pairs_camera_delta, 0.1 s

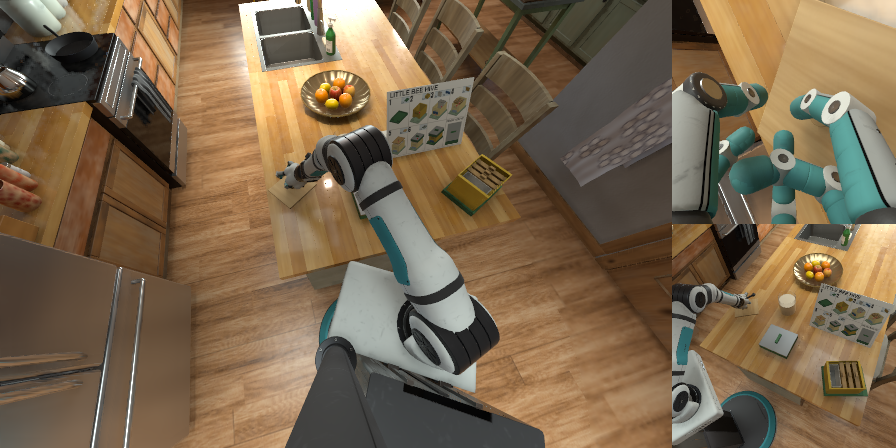R -214 -203 1015, -50 -5 87, 10 99 11, 30, tips 0 -35 147, 20 -6 148, -13 -17 93, -8 10 147, -33 -11 147. Base. Camera 906, 0 -42 -91

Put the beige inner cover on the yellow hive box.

position x=+0 y=+0 z=+0 rotation rx=-0.1 ry=+0.0 rz=+0.0 grip=+1 thumb thumb_x=+0 thumb_y=+0 thumb_z=+0 index index_x=+0 index_y=-1 index_z=+0 middle middle_x=+0 middle_y=+0 middle_z=+0 ring ring_x=+0 ring_y=+0 ring_z=+0 little little_x=+0 little_y=+0 little_z=+0 | base forward=+0 left=+0 turn_left=+0.0
